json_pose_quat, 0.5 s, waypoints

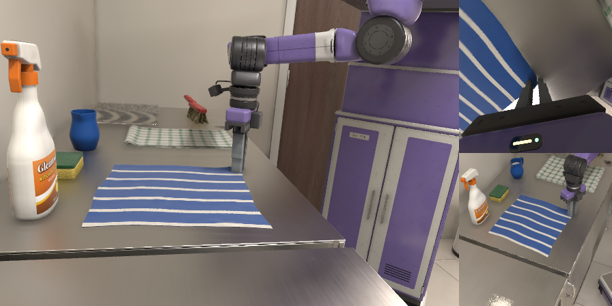R 641 -209 913, 0 1 -100, -96 -27 0, 15. Camera 1330 208 1182, -81 -52 -28, -56 83 8
{"arm": {"position": [0.641, -0.209, 0.913], "rotation": [0.002, -0.798, 0.603, 0.002], "gripper": 0.015}}

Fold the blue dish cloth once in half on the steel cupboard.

{"arm": {"position": [0.646, -0.207, 0.910], "rotation": [0.001, -0.799, 0.601, -0.001], "gripper": 0.001}}
